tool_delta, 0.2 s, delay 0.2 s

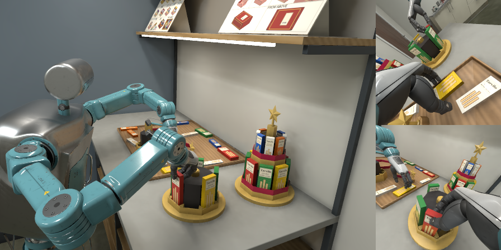R -15 433 780, -26 90 36, 81 0 58, 12, tips 15 31 125, 21 58 126, 4 59 125. L -49 517 1062, 0 100 1, -49 0 87, 61, tips 15 -9 125, 21 -85 125, 5 -84 125. Base. Camera 568, 1 32 95, 100 -3 0

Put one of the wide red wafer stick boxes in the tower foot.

R503500494500500500506t500496500i500504500m500504500 L500500500500500500501t500500500i500500500m500500500 B500500500
